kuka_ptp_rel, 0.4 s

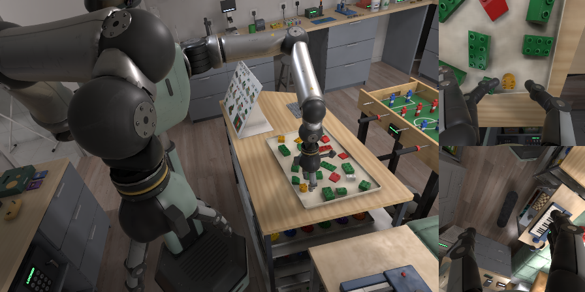R joints 136 12 -146 58 -84 59 26, 632 -263 1284, 0 0 -100, 0 100 0, 126, tips 0 -75 145, 23 74 147, 0 74 147, -23 74 147. L joints 92 52 -123 100 -59 -3 -83, 487 327 853, -1 -1 -100, 76 -65 0, 44, tips 0 32 145, 23 -99 132, 0 -30 147, -23 -99 132. Torso joints 803. Base. Camera 870 -324 1631, -65 47 -60, 68 71 -17

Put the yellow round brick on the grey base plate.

R: PTP_REL {A1 -0.12, A2 -0.13, A3 -0.15, A4 -0.21, A5 0.03, A6 0.14, A7 -0.10}
L: PTP_REL {A1 -0.73, A2 0.38, A3 0.32, A4 2.19, A5 0.04, A6 -1.61, A7 3.17}
L: GRIP(39.2)
L: SET_thumb({thumb_x 0.0, thumb_y 1.0, thumb_z 0.8})
L: SET_index({index_x 0.0, index_y 0.7, index_z 1.5})
L: SET_middle({middle_x 0.0, middle_y -2.6, middle_z 0.9})
L: SET_ring({ring_x 0.0, ring_y 0.7, ring_z 1.5})
